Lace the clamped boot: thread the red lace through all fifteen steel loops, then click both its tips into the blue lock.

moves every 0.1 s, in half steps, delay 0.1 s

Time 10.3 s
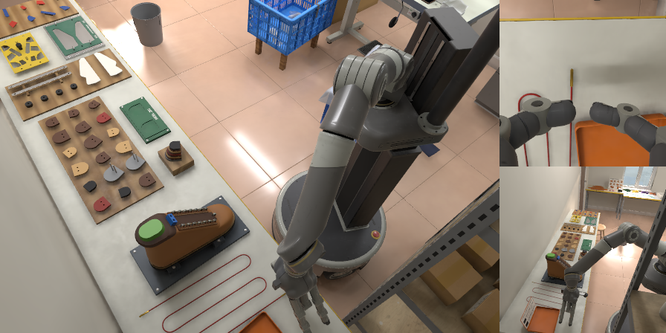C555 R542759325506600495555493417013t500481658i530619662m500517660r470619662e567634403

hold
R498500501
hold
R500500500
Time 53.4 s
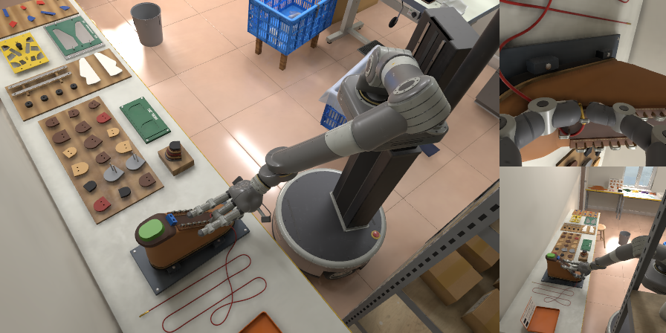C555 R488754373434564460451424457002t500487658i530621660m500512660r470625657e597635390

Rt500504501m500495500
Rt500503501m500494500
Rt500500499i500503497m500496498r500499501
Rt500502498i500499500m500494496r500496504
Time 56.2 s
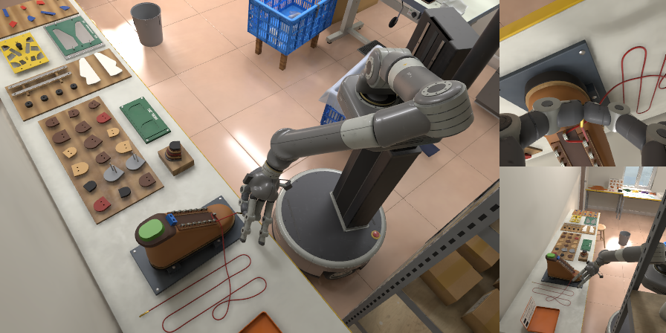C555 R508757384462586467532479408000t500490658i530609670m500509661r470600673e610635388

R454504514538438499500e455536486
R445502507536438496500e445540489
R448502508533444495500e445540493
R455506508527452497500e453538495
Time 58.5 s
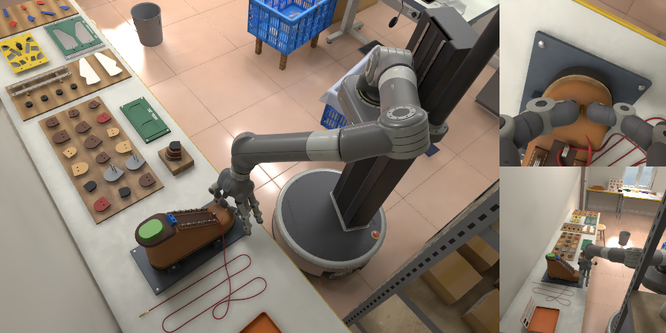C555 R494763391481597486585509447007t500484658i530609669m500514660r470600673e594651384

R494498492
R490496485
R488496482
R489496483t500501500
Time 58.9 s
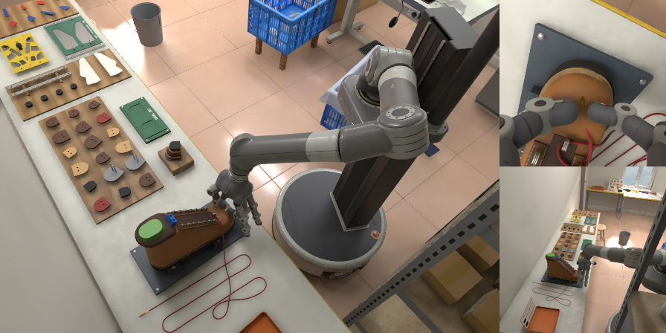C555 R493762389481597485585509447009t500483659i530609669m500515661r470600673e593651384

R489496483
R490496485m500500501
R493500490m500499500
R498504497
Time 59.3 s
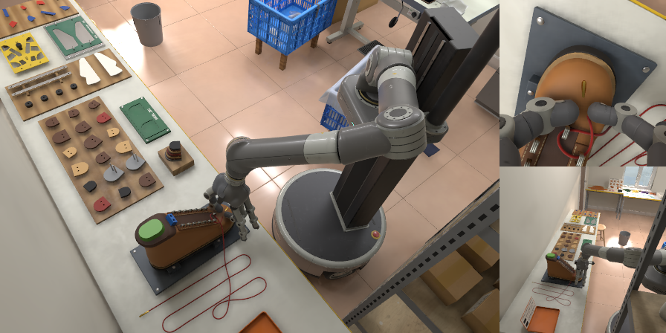C555 R491761385481597486585509447008t500484658i530609669m500515661r470600673e592651384

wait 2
R501502502
R502500503
R501502502m500500501
R498504501
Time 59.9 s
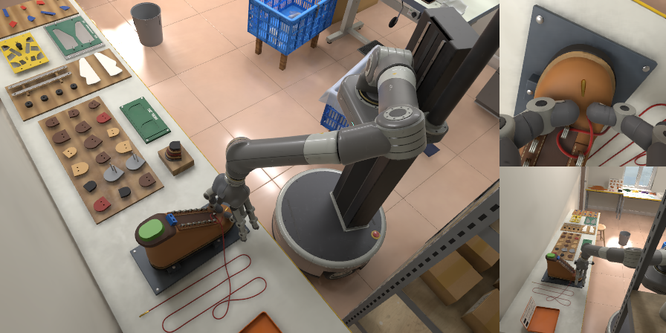C555 R491761385481597486585509447007t500484658i530609669m500514660r470600673e592651384

hold
hold
R500504500t500505500i500516487m500495500r500524483
hold
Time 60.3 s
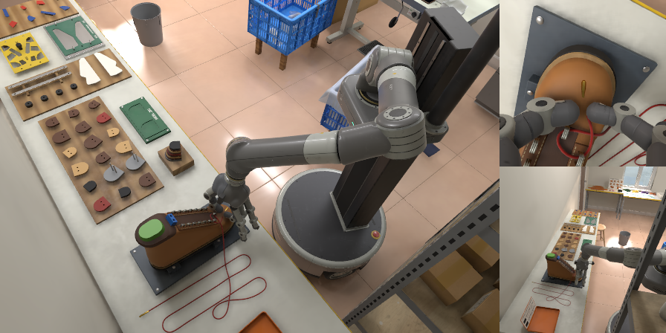C555 R491761385481597485585508447006t500484658i530610669m500514660r470601673e592651384

Rm500495500
Rt500501500m500499500
Rt500501499i500499501m500497499r500501500
Rt500502498i500493506m500495497r500497503
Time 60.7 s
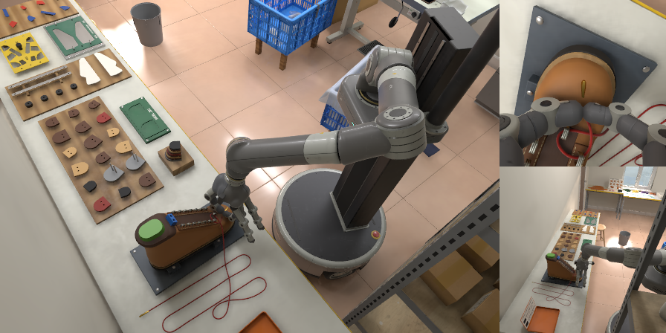C555 R491762385481597485585509447000t500488658i530625657m500510660r470624657e592651384

Rm500495498r500493506
Ri500492506r500493506
Ri500492506r500492506
Ri500492506r500492506
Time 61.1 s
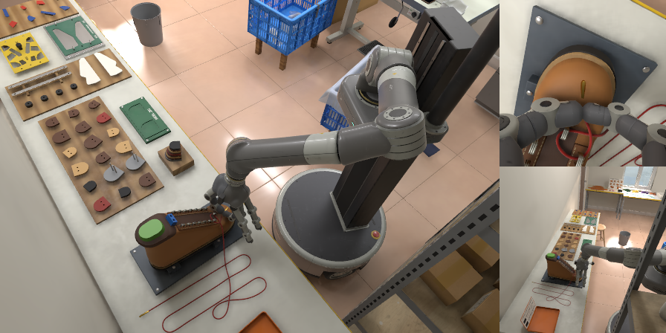C555 R491762385481597485585509447000t500489657i530618663m500509659r470619662e592652384

R504490499499502498500i500492505r500492506
R513470498496504498500i500493505r500492505e512480504
R530450487490510492500i500494503r500492505e519458511
R553444468480518484500i500495503e520436520
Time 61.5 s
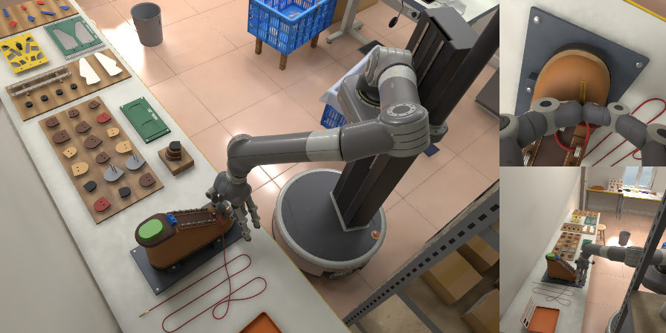C555 R493757385482597484583506445000t500488657i530607670m500508659r470608670e593649384

R571438451473524477500i500497501r500495503
R586430441470528472500i500496502r500496502
R594426436466532470500
R596424434463532469500
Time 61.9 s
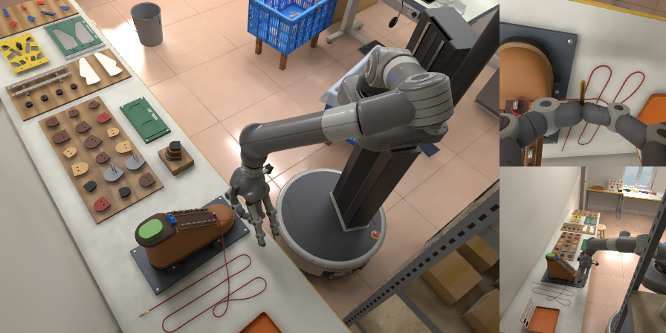C555 R510743373494594466570480431000t500488657i530602673m500508659r470602673e599632391

R594422436465532468500e536416558
R593420434465532468500e538424561
R590418433465530465500e530426571
R584410438466528463500e519430576
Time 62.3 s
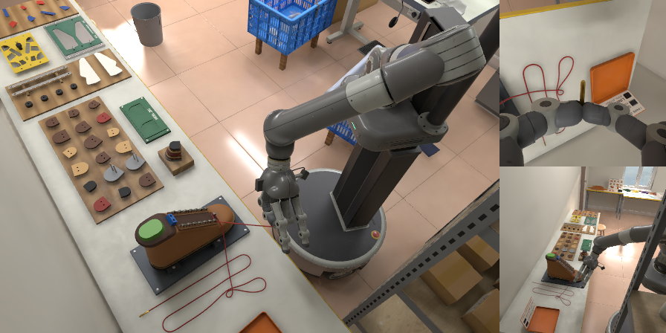C555 R529728360502584445547451426000t500488657i530601674m500508659r470601673e608613404

R570398442468524459500e508434578
R559390444470520455500e497442579
R549384446474516453500e488454573
R536376452476512449500e480464564
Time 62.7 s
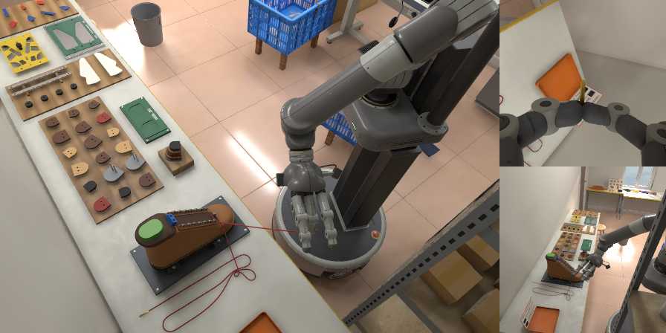C555 R545705347512566426513425435000t500488657i530601674m500508659r470601673e611599421

R526370456478508448500e476474554
R521370460478506448500e474480544
R520370461478504448500e477486534
R519370459478504448500e481490529
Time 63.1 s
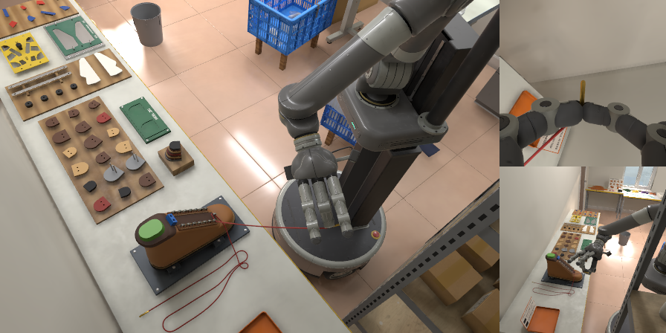C555 R553673335529542414472418450000t500488657i530601674m500508659r470601673e607592434

R520370458478506448500e487492528
R520370458476506446500e492492524
R521368460476506446500e496492519
R521370460478506448500e502492521
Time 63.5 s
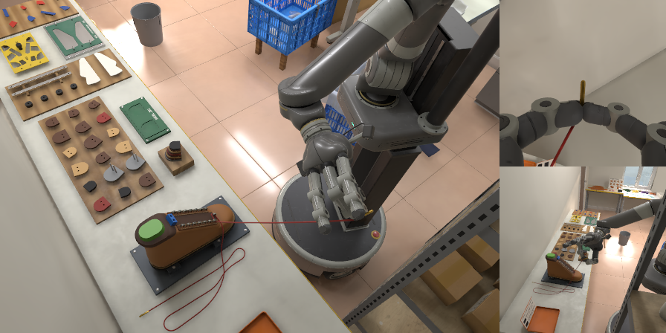C555 R558644326536515408439429464000t500488657i530601674m500508659r470601673e605589441

R521376460477506451500e505494518
R521384462478506452500e507494517
R518398466482506459500e508494516
R519418471487504473500
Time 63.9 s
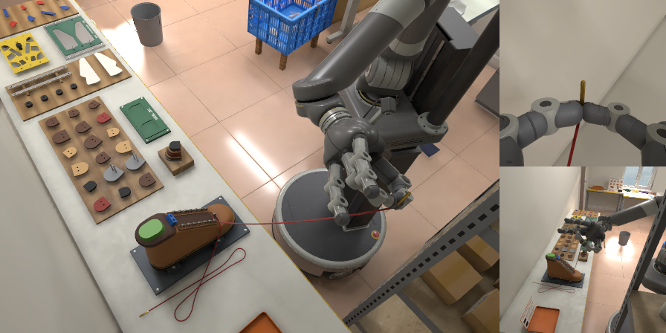C555 R563616318533488406416452476000t500488657i530601674m500508659r470601673e606588446

R520434475492502484500
R520450480
R517466486
R509484496
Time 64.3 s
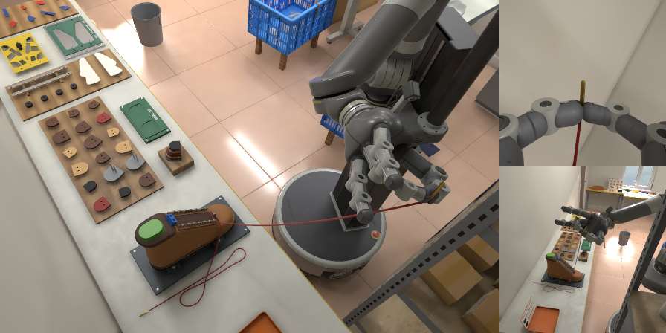C555 R567602313531481407411460479000t500488657i530601674m500508659r470601673e607587449

hold
hold
hold
R491526504500502514500
R482552509502502532500
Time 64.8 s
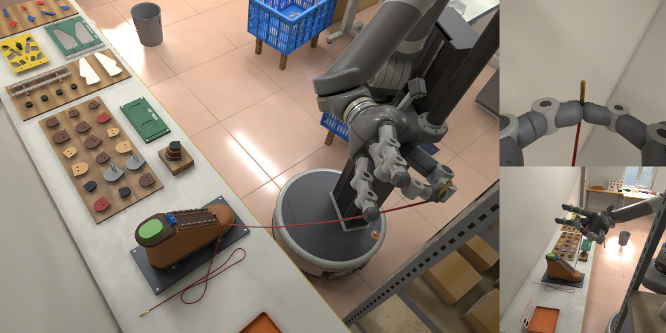C555 R568601312530481407411460479000t500488657i530601674m500508659r470601673e608586449

R474574515505502544500
R471588517506504556500i500501499r500501499
R467602519507504565500t500502499i500502499r500502499e498508472
R466612520509504571500e502510470
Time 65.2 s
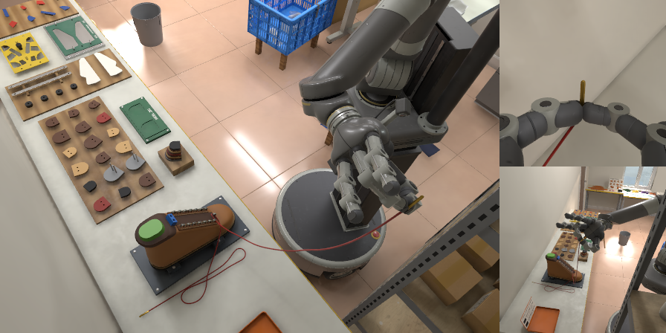C555 R563617315532493406428434480000t500488657i530601674m500508659r470601673e606587446

R466618520510504573500i500502499m500497498r500502499e504508473
R464618521510504573500e505508475
R465618523508504574500i500502499r500501499e508510473
R465618523508504574500e512512468
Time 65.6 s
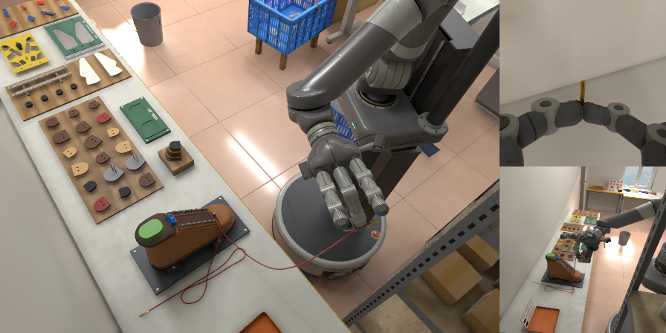C555 R555643320527515405472407478000t500488657i530603672m500508659r470603672e607589439

R466618520511498572500e511518455
R464618521516488571500e506528441
R461618521519480569500e500538431
R463618520520476566500e498544425
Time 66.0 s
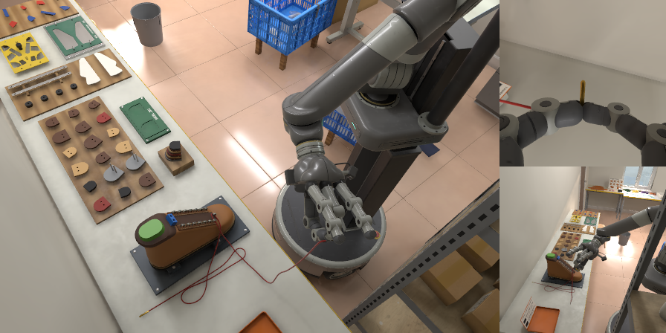C555 R547670325516533407526408471000t500488657i530604672m500508659r470604671e608594429

R464616519521474565500e503550424
R463616520521474565500e508556425
R462616523521472565500e513562425
R458612528521470565500e515568425
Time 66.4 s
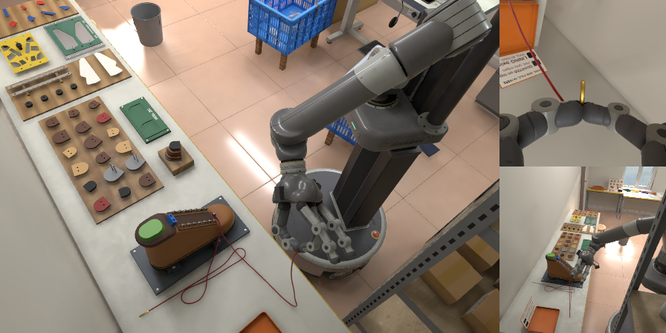C555 R539693328513551415568433470000t500488657i530604672m500508659r470604671e608605412

R452602532523468564500e511572430
R444592539524466561500e508576435
R435582547526464557500e500578442
R430572553526462554500e490578449
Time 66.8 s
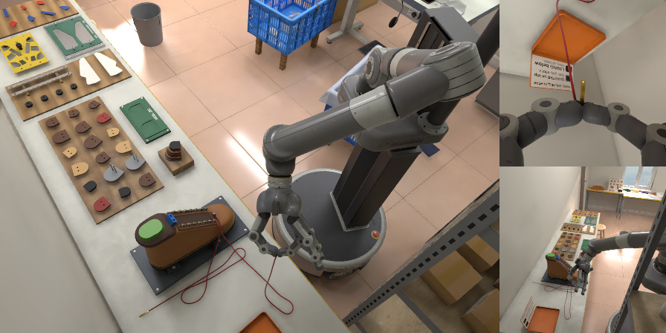C555 R529718335503568427596478483000t500488657i530604672m500508659r470604671e610621396

R426558556527460549500e484572458
R424546560527460545500e479570464
R423538561528462542500
R423532561528464539500
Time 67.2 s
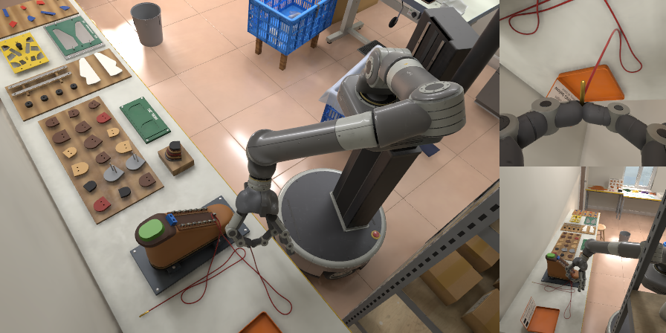C555 R513733347493581441597518514000t500488657i530604672m500508659r470604671e606638387

R425530561526464536500
R430528561523468531500
R439524557514480522500e467548490
R450520552508492512500
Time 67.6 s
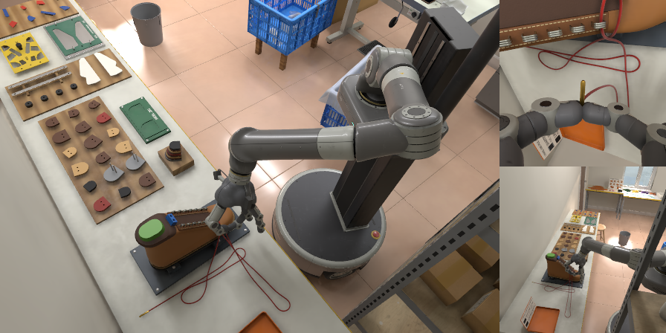C555 R494741363484588456578539549000t500488657i530604672m500508659r470604671e599651383

R460518545503498505500
R465518538
R471518529
R480516520
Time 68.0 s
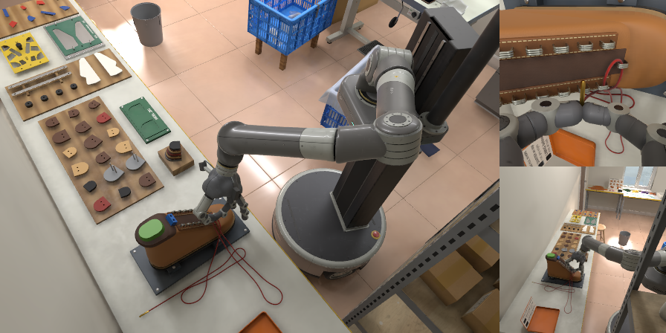C555 R484746373481589459574541554000t500488657i530604672m500508659r470604671e590656383

R491512511
hold
R500500500
hold
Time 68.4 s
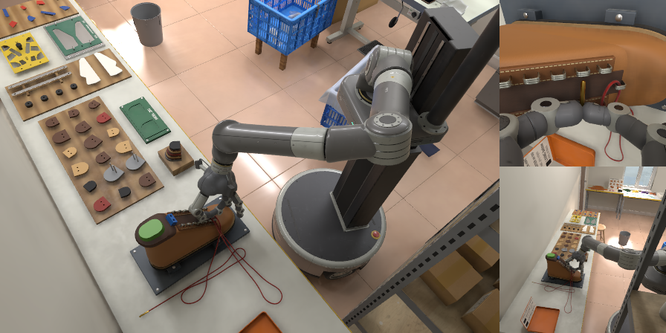C555 R481748375480589458574541554000t500489657i530604672m500508659r470604671e587657384

hold
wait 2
R495502503501498502500
R490504507501496502500
R491504511501494504500
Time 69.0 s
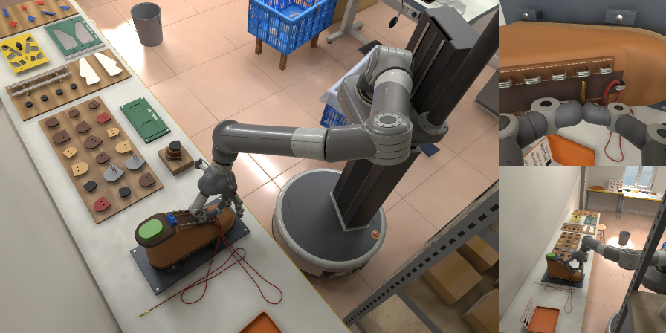C555 R481748376480589459573541554000t500489657i530604672m500508659r470604671e586658384

R493502512499492506500
R493502512500488507500
R492502513501486509500
R493504514500484512500
